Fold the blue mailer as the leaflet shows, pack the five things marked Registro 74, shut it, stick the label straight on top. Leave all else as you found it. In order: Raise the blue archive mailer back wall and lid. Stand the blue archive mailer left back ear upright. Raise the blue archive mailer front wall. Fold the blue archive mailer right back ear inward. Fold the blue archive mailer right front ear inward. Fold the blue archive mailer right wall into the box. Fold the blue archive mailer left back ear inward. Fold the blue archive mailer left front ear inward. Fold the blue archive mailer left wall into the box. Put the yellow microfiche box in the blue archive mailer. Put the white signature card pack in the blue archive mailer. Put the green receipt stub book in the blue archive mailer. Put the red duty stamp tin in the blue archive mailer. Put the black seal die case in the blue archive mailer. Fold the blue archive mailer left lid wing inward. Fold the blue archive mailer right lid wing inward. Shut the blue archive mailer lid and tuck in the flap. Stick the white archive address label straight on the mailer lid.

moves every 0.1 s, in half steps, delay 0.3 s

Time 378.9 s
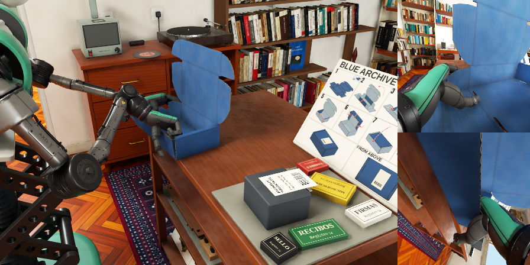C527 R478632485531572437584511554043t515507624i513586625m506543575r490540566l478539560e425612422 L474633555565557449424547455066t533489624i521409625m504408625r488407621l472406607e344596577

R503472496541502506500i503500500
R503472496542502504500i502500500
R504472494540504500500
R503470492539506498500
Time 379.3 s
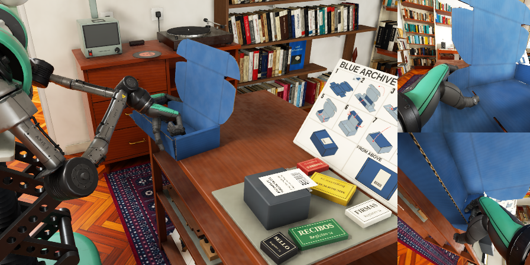C527 R478626489526587458584501554043t515507624i513587625m506543574r490540566l478539559e422613420 L474633555565557449424546455062t532488624i521410625m504412625r488407621l472413609e344596577

R503470492538506496500
R507470492539506498500e475504463
R513468489539504503500
R522472491526500512500
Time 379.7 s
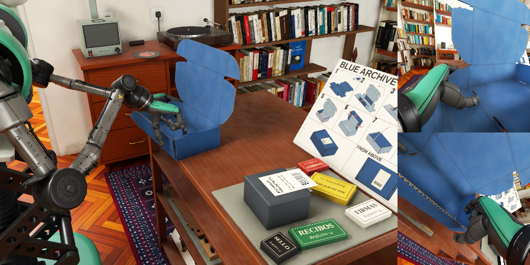C527 R478621488524596484585487550043t515507624i515587625m506543574r490540566l478539560e417615413 L474633555565557449424547455061t532488624i521410625m504413625r488407621l472415609e344596577

R532480497505494524500
R542488504491488531500
R548492507484486535500
R553496516485488528500
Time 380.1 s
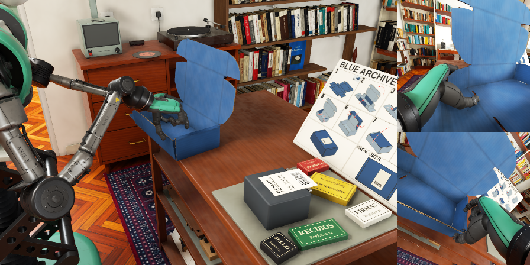C527 R480614487522597507587477544043t515507624i515587625m506543574r490540566l478539559e413615408 L474633554565557449424547455061t532488624i521410625m504413625r488407621l472415609e344596577

R561500528490492516500
R557506534496496506500
R548506530
R530508521
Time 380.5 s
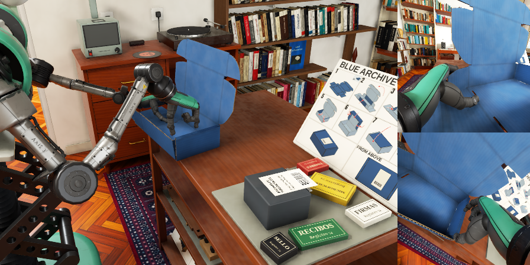C527 R489613488500600500585500552043t515507624i515587625m506543574r490540566l478539560e427610417 L474633555565557449424547455061t532488624i521410625m504413625r488407621l472415609e344596577

R516514510
R504522503
R500524500
R500530500
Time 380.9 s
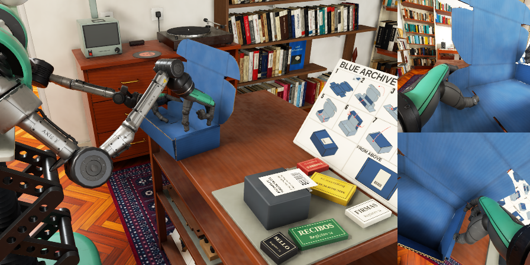C527 R498613494497600498584504554043t515507624i515587625m506543574r490540566l478539560e433606424 L474633555565557449424546455061t532488624i521410625m504413625r488407621l472415609e344596577

R502536499
R502538499
Rt501500500
R501534497 Lt485511501i500498501m500494500l500491498
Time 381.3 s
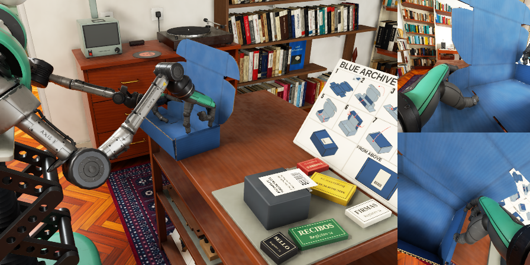C527 R498615494499600500584501554043t515507624i514586625m506543574r490540566l478539560e432607423 L473633555565557449424547455060t530488624i521410625m504413625r488407621l472415609e344596577

Ri501502501
Li500498500
Ri502503501
R502526499496500506500
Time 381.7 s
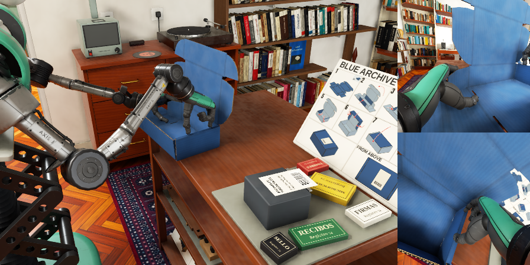C527 R498615494500600500584500554043t515506624i514585625m506543574r490540566l478539560e432607423 L473633554565557449424547455061t530487624i521410625m504413625r488407621l472413609e344596577

R502516499498500505500t502501501
R503506501499500503500
R502494504500498500500
R497474504500490500500i501503500
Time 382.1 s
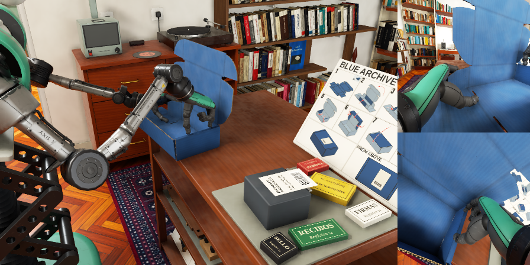C527 R498615494501600500584499554043t515506624i515586625m506543574r490540566l478539560e431607423 L473633555565557449424547455064t531487625i521408625m504408625r488407621l472406607e344596577

R491454504499480498500t499500500i499500500
R489460505499468498500i499499500
R489480510499462498500
R492496511499460498500
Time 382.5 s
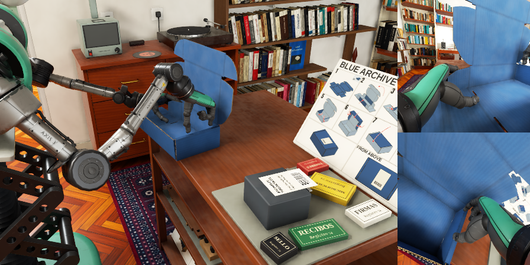C527 R498613495501600501583499556044t517507625i516588626m506543574r490540566l478539560e432607423 L474633555565557449424546455066t531489625i521408625m504408625r488407621l472406607e344596577

R492500511498460496500
R492502511498460496500
R490502512500458496500
R490504512501458497500
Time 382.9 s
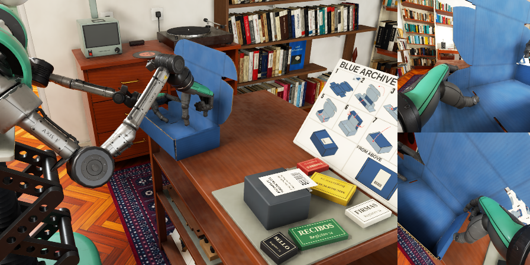C527 R496608496503600500567498574043t515507625i515588626m506543574r490540566l478539560e435604421 L474633555565557449424546455066t531489625i521408625m504408625r488407621l472406607e344596577

R490504512499460498500
R493504513499460498500
R493504513498460496500
R492504511500460496500
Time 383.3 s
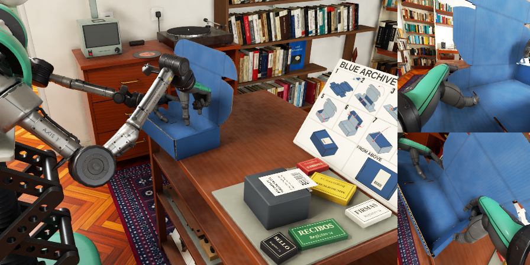C527 R494608498506600501542497590043t515507625i515588626m506543574r490540566l478539560e437603420 L474632555565557449424546455066t531488625i521408625m504408625r488407621l472406607e344596577

R490504512501460497500
R492506511499460498500
R491506513499458498500
R493506513498460496500
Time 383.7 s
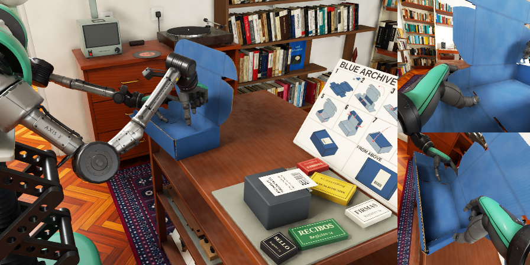C527 R492608500509600502515497599043t515507625i515588626m506543574r490540566l478539560e439601420 L474632555565557449424546455066t531489625i521408625m504408625r488407621l472406607e344596577

R492508511498460496500
R492512511498460496500
R492516511501460497500
R492528511499460498500
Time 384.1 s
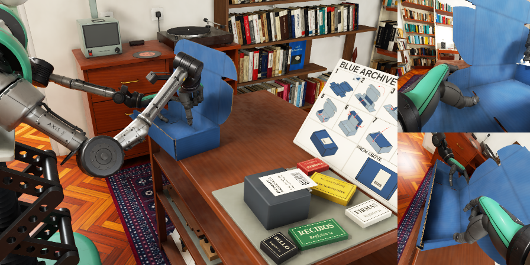C527 R490609503510599504487498599043t515507625i515588626m506543574r490540566l478539560e442598422 L474633555565557449424546455066t531489625i521408625m504408625r488407621l472406607e344596577

R492544511499464498500
R496574506499476498500
R499598503
R503594496
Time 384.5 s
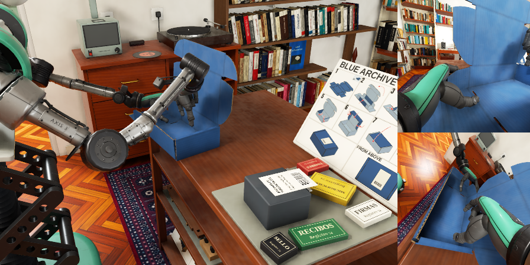C527 R488612505512599506459499591043t515507625i515588626m506543574r490540566l478539560e444596424 L474632555565557449424546455066t531489625i521408625m504408625r488407621l472406607e344596577

R503572496
R504550496
R504538496
R504532496
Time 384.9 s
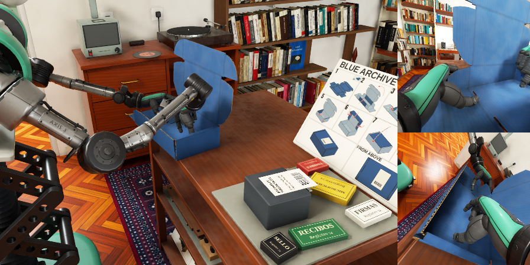C527 R487629505512599507450500586043t515507625i515588626m506543574r490540566l478539560e441599425 L474633555565557449424546455066t531489625i521408625m504408625r488407621l472406607e344596577

Ri500499499
Lt485503500i500506500m500508500l500512502
Ri500498500 Lt485510500i500501500m500501500l500503501
Rt500500499 Lt485504500i500505500m500507500l500502501
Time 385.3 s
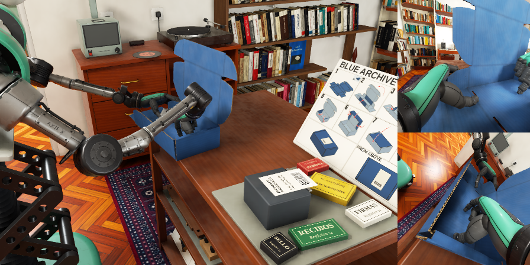C527 R488633505513599508450499587044t515507625i515588626m506543574r490540566l478539560e440600424 L473632555565557449424547455065t530488625i521408625m504408625r488407621l472406607e344596577

Ll500504500
Ri500497501 L503514505
L504510503503500501500
Rt501501501 L504506503500500500500
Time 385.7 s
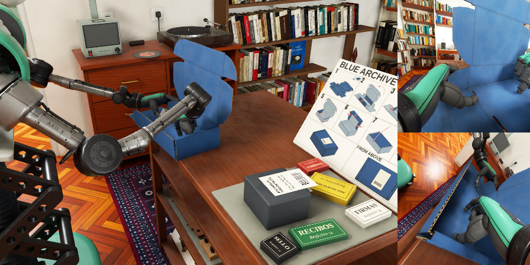C527 R488633505513599508450500587044t515507624i515588625m506543574r490540566l478539560e440600424 L473632554565557449424547455061t530487625i521410625m504411625r488407621l472411609e344596577

Ri501496500 L503504501
Rt502501501 L501490506499498503500t487504500
R504530496 L494472514500494504500t488511500i500495500m500492500l500490499e468538462
L487454524499490507500l500488498e459550444
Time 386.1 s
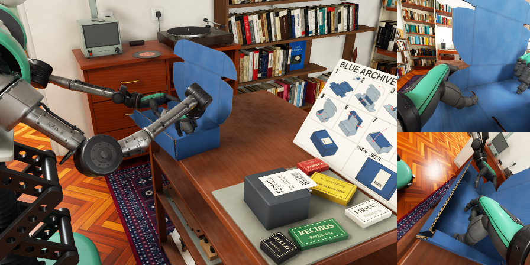C527 R488633505512599509450499586044t515506623i515588625m506543574r490540566l478539560e440600424 L473632554565556449424547455057t528487625i521413625m504416625r488407621l472418609e344597577

Rt502502501i500496501 L480444532501486511500t498503500i500501500m500498500r500505500l500495500e463546443
L469444540503486519500t500503500i500498500m500498500r499500500l501497499e466534454
L462454546505490524500r500499500l500498499e474514479
Ri500495501 L468474543510498529500r500497500e486486516
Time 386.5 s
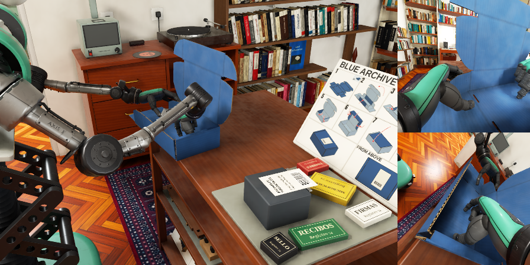C527 R488633505512599508450499586045t516506624i515588625m506543574r490540566l478539560e440600424 L471625557566558452425544450072t515496625i521409625m504409625r488407621l472407608e337605567

Rt502502501 L474490538513506531500e497462544
L478496533514512533500e503452555
L478498531514514533500
Ri500495500 L480500532514514533500
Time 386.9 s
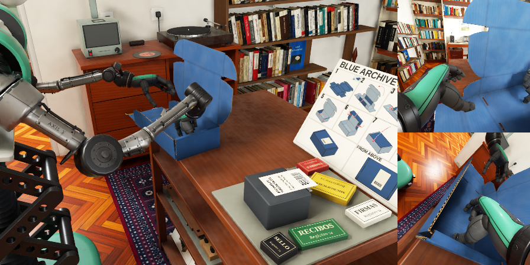C527 R488633505513599508450499586044t516506624i515588625m506543574r490540566l478539560e440600424 L463618565559569458422535448074t515498625i521408625m504408626r488408622l472407608e333606566

Rt501502500 L480500532513512531500
L479500530513512531500
L478500531513512531500
Ri500494500 L479500530514514533500
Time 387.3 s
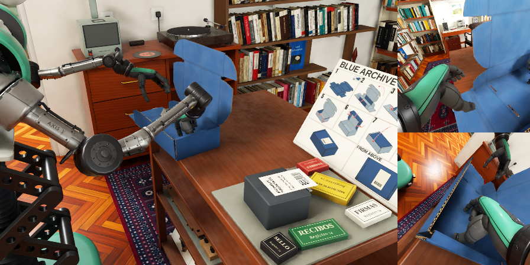C527 R488633505513599508450499586044t516507625i515587626m506543574r490540566l478539560e440600424 L457617571539584462412521458075t515498625i521408625m504408626r488407622l472406607e334597576

L484500526512512528500
L494500514
hold
Rt501503500
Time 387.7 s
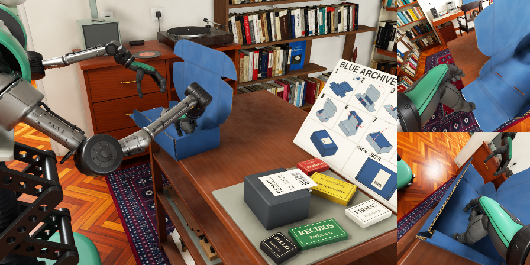C527 R488633505513599508450499586044t516506624i515588625m506543574r490540566l478539560e440600424 L451617578516593468406505467075t515498625i521408625m504408626r488407622l472406607e338589582

hold
Rt502503500
Ri500493500
Rt503503501 L505504502
L507506501
Ri500493501
hold
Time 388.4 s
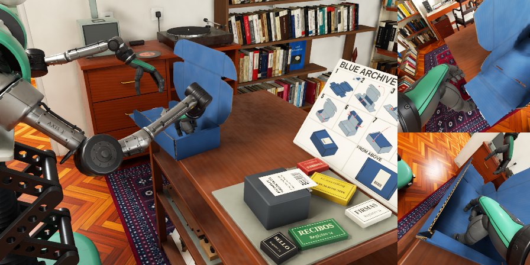C527 R488633505512599508449499586044t516506624i515588625m506543574r490540566l478539560e440600424 L450617579510595470405500469075t515498625i521408625m504408626r488407622l472406607e339588583

Rt503504500
hold
hold
Rt504504500i501493500 Lt500502499i499498500m500504499r500501500
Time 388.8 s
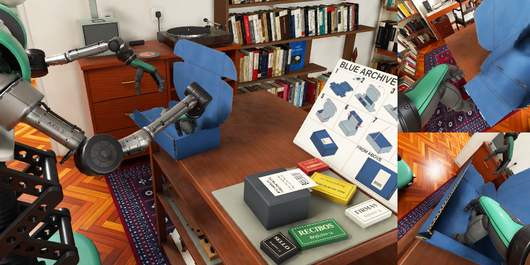C527 R488633505513599508449499586044t516506624i515587625m506543574r490540566l478539560e440600424 L450617579510595470405500469075t515498625i521408625m504408626r488407622l472406607e339588583

Lt499505500i497497501m500519492r500514499l501506502
Ri501492500 Lt500508500i496491500m501541474r501541483l504530501
Rt503505501 Lt500510499i495491499m502542458r502550458l507552484
Lm502527458r502536450l506547460
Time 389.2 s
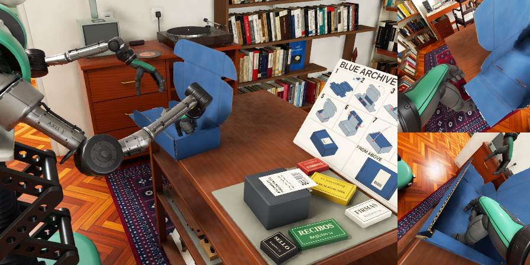C527 R488633505512599508449499586044t516506624i515587626m506543574r490540566l478539560e440600424 L450617579510595470405500469075t515499625i521408625m504409625r488407622l472406607e339588583

Lt500506498i498495498m501509474r501513465l502524455
Rt503506501 Lr501502486l500504471
L505502502501500502500m500501497l500499489
Lt500501500r500500498l501500498
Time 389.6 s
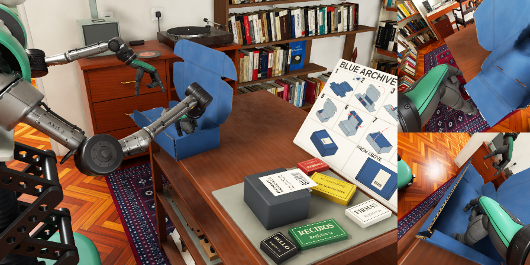C527 R488633505513599508449499586044t516506624i515587625m506543574r490540566l478539560e440600424 L450617579510595470405500469067t515509624i516397625m506455585r489459584l478457593e339588583

Ri500491500 Lr500499496l501500496
Ll500499497
Lr500500498l500500498
Rt503506500 Ll500500499
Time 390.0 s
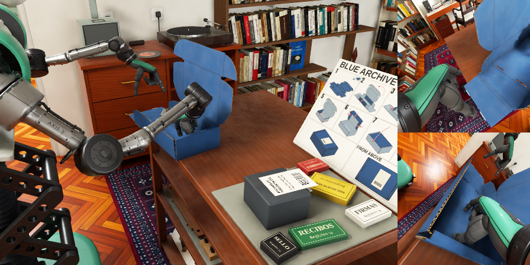C527 R488633505513599508449500586044t516506625i515587625m506543574r490540566l478539560e440600424 L450617580509595470405500469071t515512623i515397624m506457575r490460570l479461563e340588583

Ri500491501 L513514489
R504528494 L527528469
L539538454
R504526496 L544536449500502500500
